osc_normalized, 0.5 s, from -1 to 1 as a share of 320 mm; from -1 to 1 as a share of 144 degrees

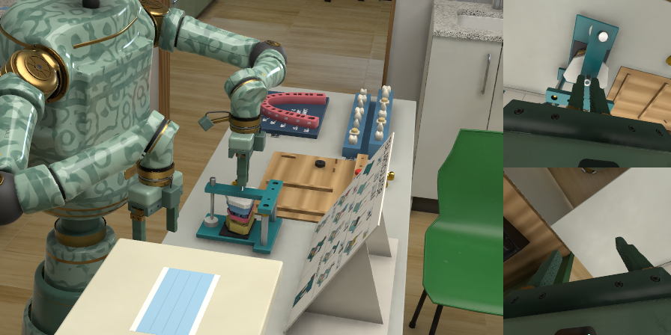R 382 -299 150, 1 0 -100, 13 99 0, 90. L 425 12 144, 1 0 -100, -22 97 0, 11. Base. Camera 1062 -1510 974, -34 83 -44, 92 40 4

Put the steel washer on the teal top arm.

[0.000, 0.000, 0.000, 0.000, 0.000, 0.000, -0.64, -0.003, 0.005, -0.033, -0.002, 0.003, 0.000, 1.00, 0.000, 0.000, 0.000]
